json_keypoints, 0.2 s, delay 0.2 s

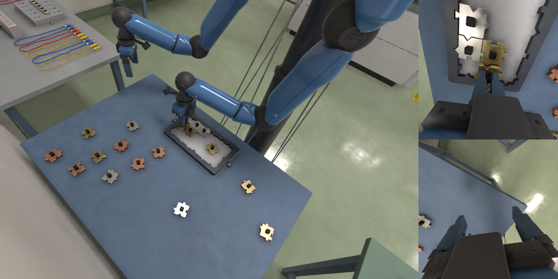R 513 -370 127, -1 0 -100, -44 -90 0, 94. L 370 -48 49, 0 0 -100, 90 43 0, 13. Base. Camera 594 519 791, -32 -48 -81, -91 40 12
{"right": {"points": [513.1, -370.7, 246.9, 537.5, -319.0, 127.0, 487.5, -421.4, 126.9]}, "left": {"points": [370.1, -47.9, 169.4, 385.0, -41.3, 49.4, 355.5, -55.2, 49.4]}, "base": [0.0, 0.0, 0.000]}

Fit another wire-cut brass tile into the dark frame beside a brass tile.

{"right": {"points": [513.0, -370.3, 247.1, 537.4, -318.6, 127.2, 487.4, -421.0, 127.1]}, "left": {"points": [369.6, -47.7, 156.7, 378.8, -43.8, 36.7, 360.8, -52.3, 36.7]}, "base": [0.1, 0.2, 0.000]}
